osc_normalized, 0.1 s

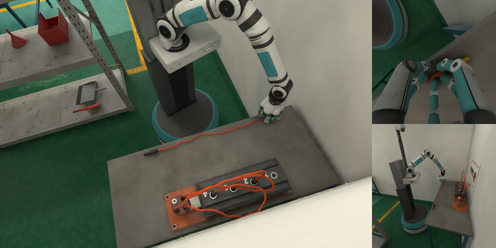R 571 235 815, 0 0 -100, 96 -27 0, 29, tips 0 -24 148, 21 -7 146, 12 18 146, -12 17 146, -20 -6 147. Base. Camera 853 -335 1828, -42 16 -89, 52 85 -9

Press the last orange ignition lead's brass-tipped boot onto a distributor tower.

[0.000, 0.000, 0.000, 0.000, 0.000, 0.000, 0.69, 0.000, 0.000, 0.000, -0.016, 0.001, 0.000, -0.004, -0.015, 0.001, 0.005, -0.010, 0.000, 0.018, 0.001, 0.000, 0.000, 0.000, 0.000]
